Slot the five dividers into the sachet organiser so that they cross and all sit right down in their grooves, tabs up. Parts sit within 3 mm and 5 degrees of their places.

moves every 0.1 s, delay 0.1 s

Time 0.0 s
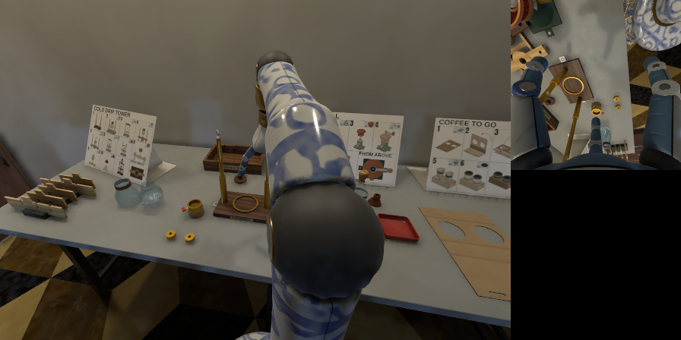C533 R511581359500600500417500444142t500418647i571541647m429541647e517541281 E466533

hold
E510506
E534520
E568541
E600560
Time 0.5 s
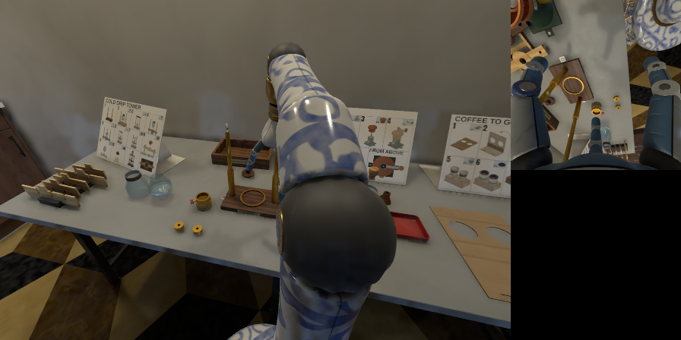C535 R521580358500600500413500450142t500418647i571541647m429541647e521540280 E470535

E621573
E626575
E613567
E584550
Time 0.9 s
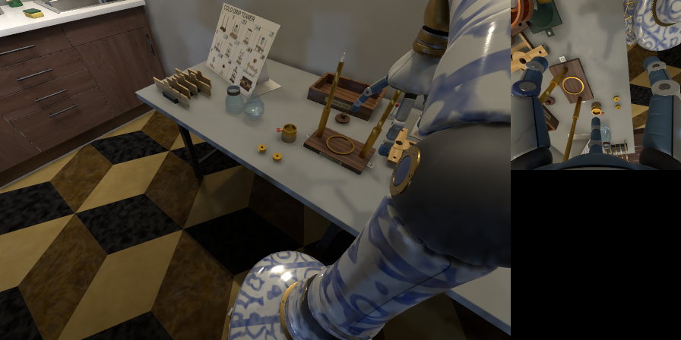C552 R581573336500600500400500498142t500418647i571541647m429541647e544533267 E499552

hold
hold
hold
hold
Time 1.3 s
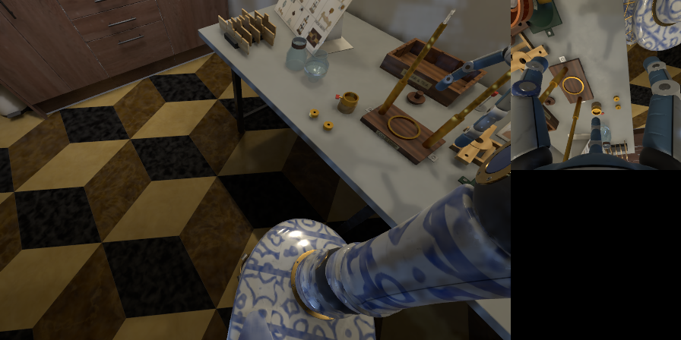C560 R602571318500600500402500520142t500418647i571541647m429541647e551531259 E512560

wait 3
R500499500
R500497500e500497500
R500493500e500493500
R500489500e500488500
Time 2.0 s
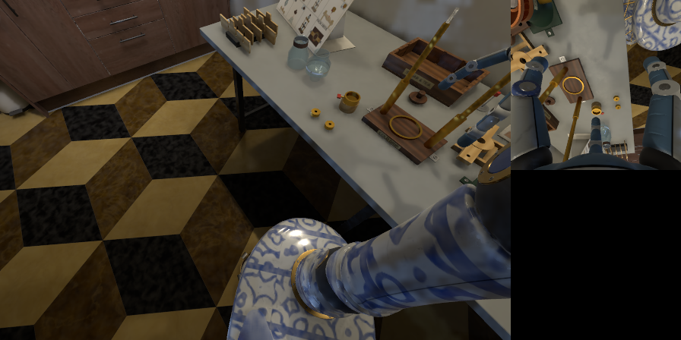C560 R603571318500600500402500520142t500418647i571541647m429541647e551531259 E512560

R500485500e500484500
R500481500e500481500
R500477500e500479500
R500474500e501479501
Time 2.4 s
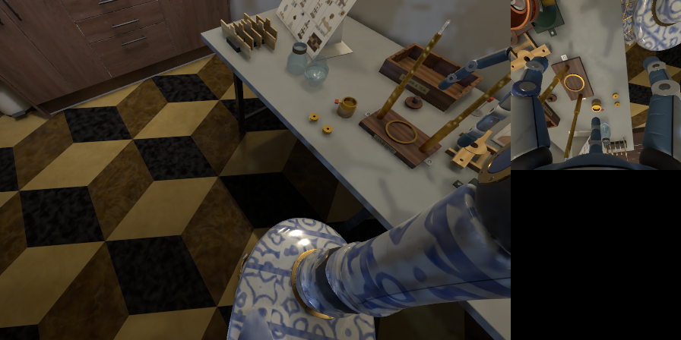C560 R603571318500600500402500520142t500418647i571541647m429541647e551531259 E512560

R500474500e501479501
R500477500e501479501
R500480500e500479500
R500479500e500479500
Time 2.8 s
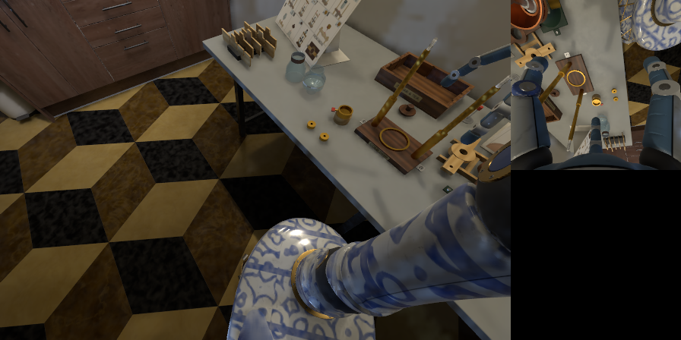C560 R603569318500600500402500520142t500418647i571541647m429541647e551531259 E512560

R500478500e500479500
R500479500e500479500
R500480500e500479500
R500480500e500479500
